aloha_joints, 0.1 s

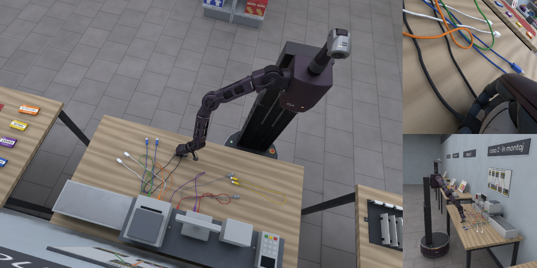R joints 29 59 -79 61 27 -47 126, 357 -531 801, 4 0 -100, 15 -99 1, 8, tips 15 24 90, 15 53 92, 6 37 54, -8 34 50, -18 33 45. Torso joints 833. Base. Camera 848 -377 2210, -43 -4 -90, -22 97 6
[0.500, 1.029, -1.375, 1.059, 0.473, -0.817, 2.207, 0.10, 0.015, 0.024, 0.090, 0.015, 0.053, 0.092, 0.006, 0.037, 0.054, -0.008, 0.034, 0.050, -0.018, 0.033, 0.045, 0.833, 0.000, 0.000, 0.000]

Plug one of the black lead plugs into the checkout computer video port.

[0.517, 1.059, -1.441, 1.155, 0.402, -0.821, 2.004, 0.00, 0.015, 0.031, 0.087, 0.016, 0.046, 0.089, 0.005, 0.038, 0.053, -0.008, 0.035, 0.048, -0.018, 0.034, 0.044, 0.833, 0.000, 0.000, 0.000]
